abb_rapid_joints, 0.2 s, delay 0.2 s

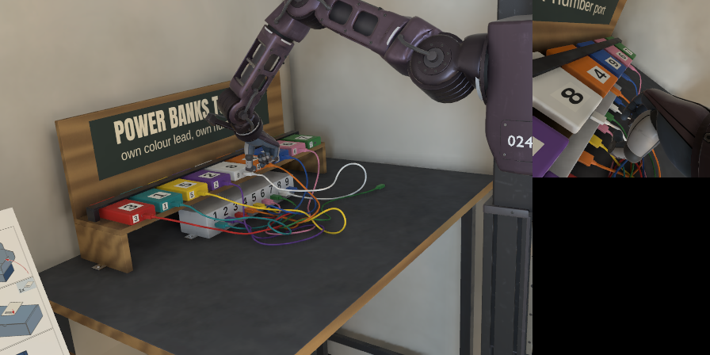R joints 26 122 -96 89 -79 59 -28, -29 -640 956, -1 -14 -99, -100 4 0, 11, tips 14 23 90, 14 56 92, 5 37 62, -8 34 56, -18 33 50. Torso joints 692. Base. Camera 991 159 1322, -76 -58 -29, -58 81 -9
MoveAbsJ [26.4,121.7,-96.2,89.1,-79.4,59.4,-28.0], vmax, fine, tool0;
g_MoveTo 10.5;
Set_thumb [14.1,23.3,90.2];
Set_index [14.5,56.1,91.5];
Set_middle [5.3,36.8,61.9];
Set_ring [-8.4,33.7,55.6];
Set_little [-18.2,32.8,50.2];
Set_torso [692.4];
Set_base [0.0,0.0,0.0];

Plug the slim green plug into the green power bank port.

MoveAbsJ [26.5,122.8,-95.7,90.5,-78.8,59.9,-28.5], vmax, fine, tool0;
g_MoveTo 10.8;
Set_thumb [13.6,22.7,90.2];
Set_index [13.8,56.7,91.0];
Set_middle [5.3,36.9,62.1];
Set_ring [-8.4,33.7,55.7];
Set_little [-18.0,32.8,50.2];
